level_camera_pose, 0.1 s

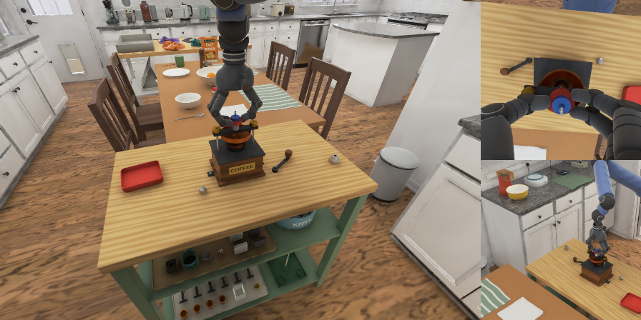R -15 335 620, 1 100 0, -94 0 -35, 30, tips 0 -28 158, 15 25 160, -15 25 160. Base. Head -3 38. Camera 526, 0 62 79, 100 0 0
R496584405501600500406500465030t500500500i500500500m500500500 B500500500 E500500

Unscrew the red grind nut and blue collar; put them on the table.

R496584405501600500429500430015t500516492i500485494m500485494 E501500
